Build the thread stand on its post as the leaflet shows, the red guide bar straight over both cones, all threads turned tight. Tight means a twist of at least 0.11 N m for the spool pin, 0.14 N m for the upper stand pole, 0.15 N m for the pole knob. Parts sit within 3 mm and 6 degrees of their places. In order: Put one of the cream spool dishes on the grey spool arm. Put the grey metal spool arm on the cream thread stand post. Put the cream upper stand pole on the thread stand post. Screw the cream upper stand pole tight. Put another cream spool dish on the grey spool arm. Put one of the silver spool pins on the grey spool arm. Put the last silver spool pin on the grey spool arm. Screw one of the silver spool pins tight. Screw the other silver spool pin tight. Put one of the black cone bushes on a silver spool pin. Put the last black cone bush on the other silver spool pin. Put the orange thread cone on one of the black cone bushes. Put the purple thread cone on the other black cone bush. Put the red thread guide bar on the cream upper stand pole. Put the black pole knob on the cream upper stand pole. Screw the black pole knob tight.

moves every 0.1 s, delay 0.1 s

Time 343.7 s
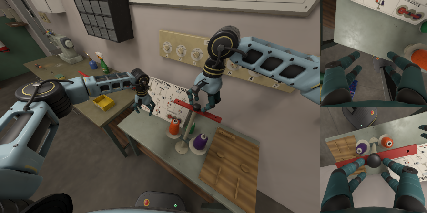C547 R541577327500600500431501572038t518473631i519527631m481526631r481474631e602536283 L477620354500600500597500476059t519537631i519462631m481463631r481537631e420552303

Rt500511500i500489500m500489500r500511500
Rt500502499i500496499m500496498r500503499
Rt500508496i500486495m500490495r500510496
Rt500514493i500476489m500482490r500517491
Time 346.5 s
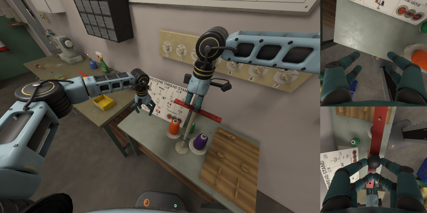C547 R533577326500600500449500414023t518481631i519520631m481505626r481494627e594519279 L477620354500600500597500476059t519537631i519462631m481463631r481537631e420552303

R508499505500572500500e496489495
R509499503500571499500e496488493
R510499500500571499500t501517493i500473488e497487492
R510499498500571500500e499488491
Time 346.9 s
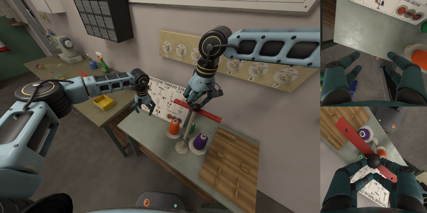C547 R536577328500600500402500481023t518481631i519520631m481505626r481494627e593515278 L477620354500600500597500476059t519537631i519462631m481463631r481537631e420552303

R508499497500559500500
R505499497500537500500
hold
hold
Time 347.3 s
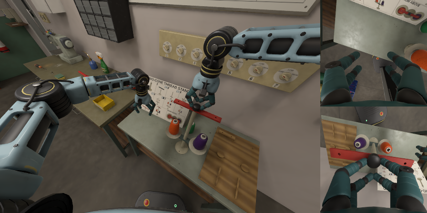C547 R539577328500600500409500542023t519481631i519520631m481505626r481494627e594512275 L477620354500600500597500476059t519537631i519462631m481463631r481537631e420552303

hold
hold
R498499499500498500500t500509497i500486495m500494497r500506497
R498499499500495500500t499500500i500499500m500501500r500501500
R497499500500485500500t500498500i500502500m500502500r500498500
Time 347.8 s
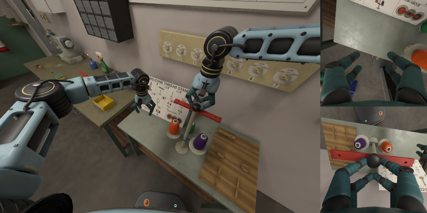C547 R539577328500600500410500543024t519481631i519520631m481505626r481494627e594512275 L477620354500600500597500476059t519537631i519462631m481463631r481537631e420552303

R495499500500473500500t500496500i500504500m500504500r500496500
R492499500500457500500t500493500i500507500m500512502r500487502
R491499499500444500500t500493500i500507500m500515503r500485503
R490500498500436500500t500496500i500503500m500515504r500486503
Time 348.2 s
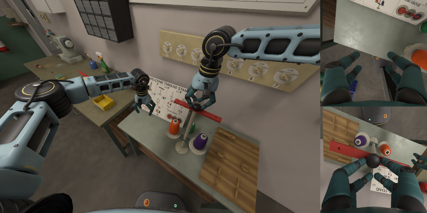C547 R538577328500600500401500517032t519476631i519524631m481510627r481490627e594513276 L477620354500600500597500476059t519537631i519462631m481463631r481537631e420552304

R490500496500433500500t500501500m500510503r500490502
R490500493500432501500t500502500i500499500m500506502e500510507
R491500492500432501500m500504501
R493499490500432501500r500498501
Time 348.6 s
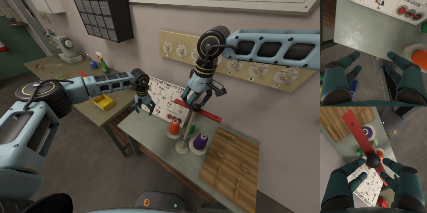C547 R534577327501600500418500443038t519473631i519527631m481524631r481476630e594517279 L477620354500600500597500476059t519537631i519462631m481463631r481537631e420552303

R495500489501432500500
R497499488501432500500
R500500488501432500500e506509501
R502500488500432500500
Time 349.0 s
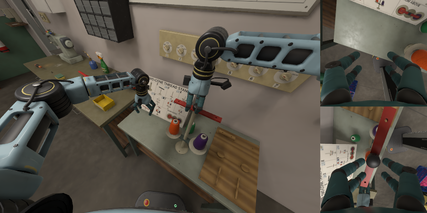C547 R532577324501600500484500401037t519474631i519527631m481526631r481474631e595521280 L477620354500600500597500476059t519537631i519462631m481463631r481537631e420552303

R504500489500432500500
R505499489500432500500
R507499491500432501500
R509500493500432500500e510511498
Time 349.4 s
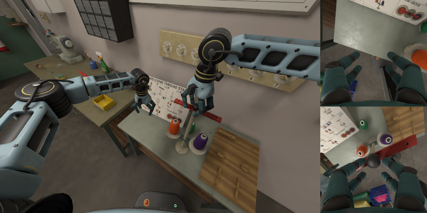C547 R533577321500600501561500420037t519474631i519527631m481526631r481474631e599524280 L477620354500600500597500476059t519537631i519462631m481463631r481537631e420552303

R510500495500432500500e509510498
R511500496500432500500e508510498
R511499498500431500500e508511498
R510500500500431500500e507511499
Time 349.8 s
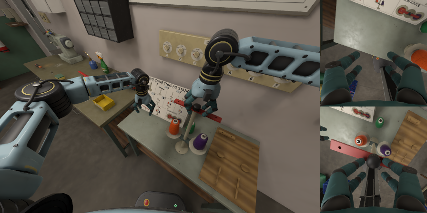C547 R537577319500600501599500489037t519474631i519527631m481526631r481474631e602528279 L477620354500600500597500476059t519537631i519462631m481463631r481537631e420552303

R510500503500432500500e505512501
R509500505500432500500e503510502
R508500507500432500500e501509503
R506499508500432501500e499508504
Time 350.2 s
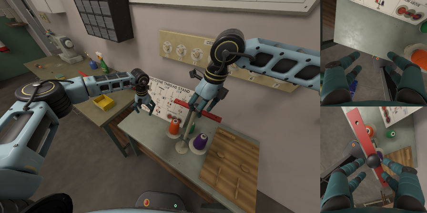C547 R540577320500600500576500564037t519474631i519527631m481526631r481474631e604532279 L477620354500600500597500476059t519537631i519462631m481463631r481537631e420552303

R504499509500432501500e498508505
R501500509500432500500e496507506
R499500509501431500500
R497500509501431500500
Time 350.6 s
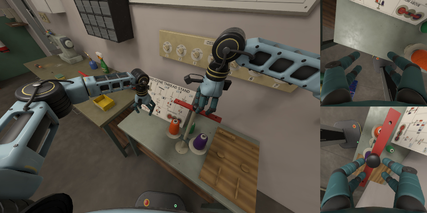C547 R542577323499600500506501600037t519474631i519527631m481526631r481474631e604534280 L477620354500600500597500476059t519537631i519462631m481463631r481537631e420552303

R495499508500435501500
R496500505500454500500
hold
hold
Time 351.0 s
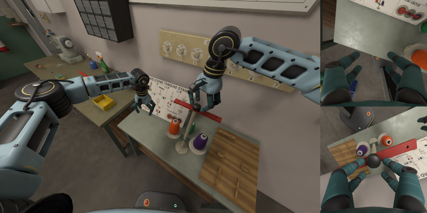C547 R541577326500600499437500577037t519474631i519527631m481526631r481474631e602537282 L477620354500600500597500476059t519537631i519462631m481463631r481537631e420552303

hold
R500499499
hold
hold
Rt500512500i500488500m500488500r500512500
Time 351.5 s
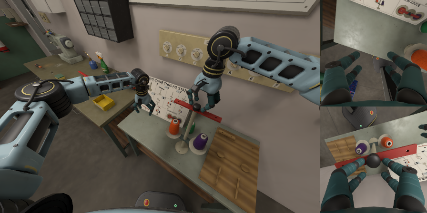C547 R540577327500600499432500573037t519474631i519527631m481526631r481474631e601537283 L477620354500600500597500476059t519537631i519462631m481463631r481537631e420552303

hold
Rt500508500i500491500m500492500r500508500
Rt500503498i500495498m500495498r500505498
Rt500509495i500484493m500489494r500512494
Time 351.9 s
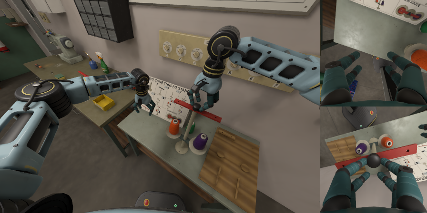C547 R540577327500600500432500573026t519480632i519522632m481516631r481483631e601537283 L477620354500600500597500476059t519537631i519462631m481463631r481537631e420552304

Rt500515493i500475488m500480489r500520489
R501499497500512500500m500483491
R503499493500535500500t500518494i500475489m500486494r500513494
R504499490500555500500m500489495e506493493
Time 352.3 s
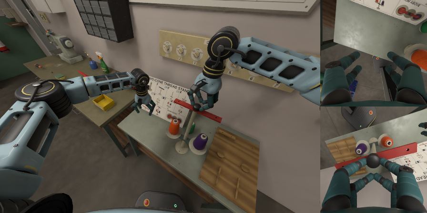C547 R541577326500600499437500578024t519480630i519519631m481506626r481494626e602537283 L477620354500600500597500476059t519537631i519462631m481463631r481537631e420552303

R503499488500567500500
R501498487500570500500
R498499487500571500500
R496499488499571500500e501492496
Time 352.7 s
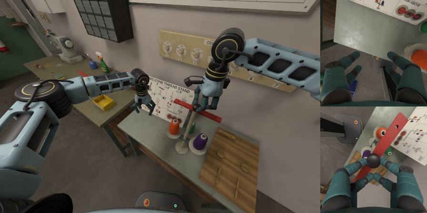C547 R542577323500600500509500600023t519480631i519520631m481506626r481494626e604535280 L477620354500600500597500476059t519537631i519462631m481463631r481537631e420552303

R494499489499571500500e499490497
R492499490499571500500
R490499492500571499500
R489499494500571499500
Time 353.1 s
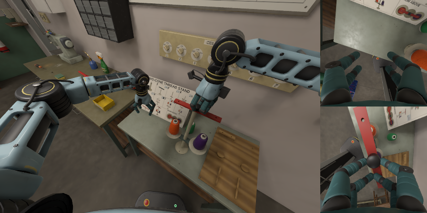C547 R540577320500600500580500560023t519480631i519520631m481506626r481494626e604532279 L477620354500600500597500476059t519537631i519462631m481463631r481537631e420552304

R488499497500572500500e491489503
R488499499500572500500e490488503
R488499501500572500500e489487503
R489499504500571500500e488488504
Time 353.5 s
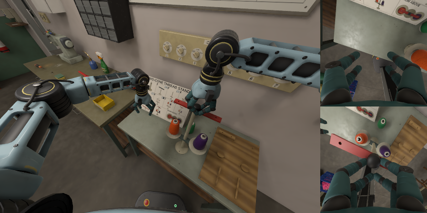C547 R536577319500600500598500480023t519480631i519520631m481506626r481494626e602528279 L477620354500600500597500476059t519537631i519462631m481463631r481537631e420552304

R490499506500571500500e488488503
R492499507500571500500
R494499509500571500500
R496499510500571499500
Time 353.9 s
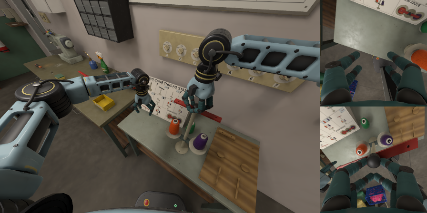C547 R533577321500600500550500413023t519481631i519520631m481506626r481494626e598524280 L477620354500600500597500476059t519537631i519462631m481463631r481537631e420552304

R499499510500571499500
R501499510500571499500i500473488e491489500
R503499509500571500500e493488498
R505499508500571500500e494488496
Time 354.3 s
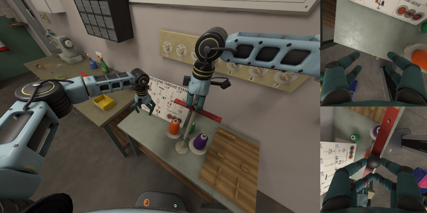C547 R533577325501600499468500405023t519481631i519520631m481506626r481494626e595521280 L477620354500600500597500476059t519537631i519462631m481463631r481537631e420552303

R508499507500571500500e495489496
R509499505500571499500
R510499503500571499500
R510499501500571499500
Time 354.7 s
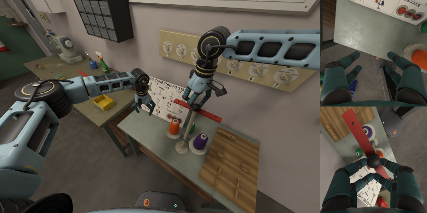C547 R535577328500600499408500460023t519481631i519520631m481506626r481494626e594517279 L477620354500600500597500476059t519537631i519462631m481463631r481537631e420552303

R511499498500571500500
R508499497500559500500
R505499497500537500500
hold
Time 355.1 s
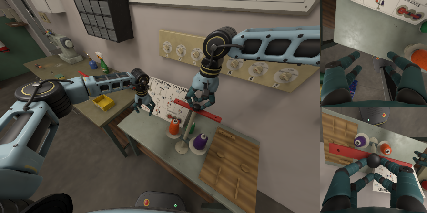C547 R539578328500600500406500535023t519481631i519520631m481506626r481494626e594513276 L477620354500600500597500476059t519537631i519462631m481463631r481537631e420552303

hold
hold
hold
R498499499500498500500t500509497i500486495m500495497r500506497
R498499499500494500500t500499500i500499500m500501500r500501500
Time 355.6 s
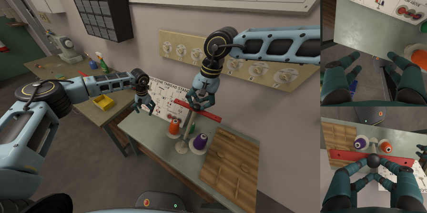C547 R539578328500600500410500543023t519481631i519520631m481506626r481494626e594513275 L477620354500600500597500476059t519537631i519462631m481463631r481537631e420552303

R497499500500485500500t500498500i500502500m500502500r500498500
R495499500500473500500t500496500i500504500m500504500r500496500
R492499500500457500500t500494500i500507500m500511502r500487502e497506507
R490499499501443500500t500493500i500507500m500514503r500485503e497508509
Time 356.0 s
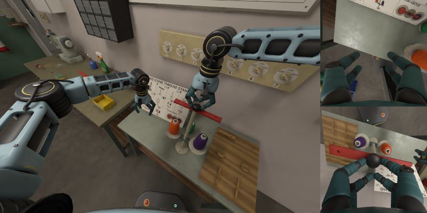C547 R538577328500600500404500528029t519477631i519522631m481508627r481493627e594514276 L477620354500600500597500476059t519537631i519462631m481463631r481537631e420552303

R490500497501434500500t500496500i500503500m500514504r500485504e498510509
R490500495501430500500t499500500m500510503e500511508
R491500492501429500500t500502500m500507502r500494502e502512507
R492499491500429501500r500496501e502511506
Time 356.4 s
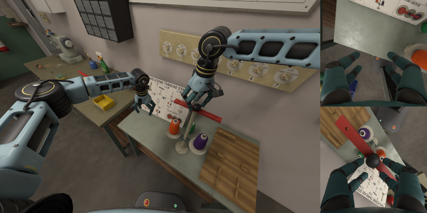C547 R535577328500600500409500458040t519472631i519527631m481522630r481477630e594516278 L477620354500600500597500476059t519537631i519462631m481463631r481537631e420552303

R493499490500429501500
R495499489500429501500
R497500488501429500500
R500500487501429500500
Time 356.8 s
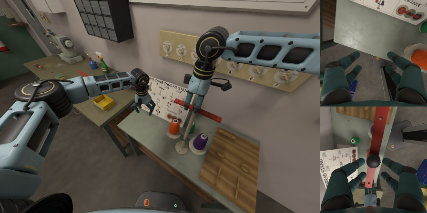C547 R533577325500600500461500408038t519473631i519527631m481526631r481474631e595520280 L477620354500600500597500476059t519537631i519462631m481463631r481537631e420552303

R503500487501429500500e509511500
R505500488500429500500e509510499
R507499490500430501500e510510498
R508499492500429501500e510512498
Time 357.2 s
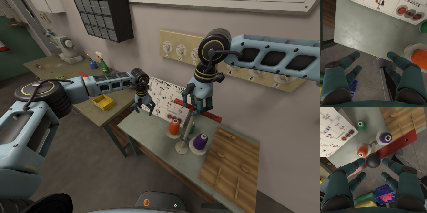C547 R533577321500600500552500415037t519473631i519527631m481526631r481474631e598524280 L477620354500600500597500476059t519537631i519462631m481463631r481537631e420552303

R510500493500429500500e511513498
R511500495500429500500e509513499
R511500498500429500500e508512499
R511500500500429500500e507511499
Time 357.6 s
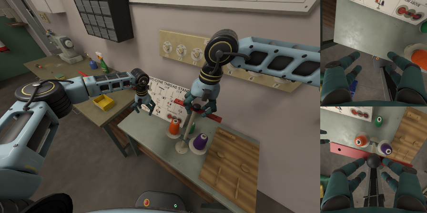C547 R536577319500600500598500482037t519473631i519527631m481526631r481474631e602528279 L477620354500600500597500476059t519537631i519462631m481463631r481537631e420552303

R511499502501429501500e505511500
R510500504501429501500e504511501
R508500506500429500500e502511503
R506500507500433500500e499508504
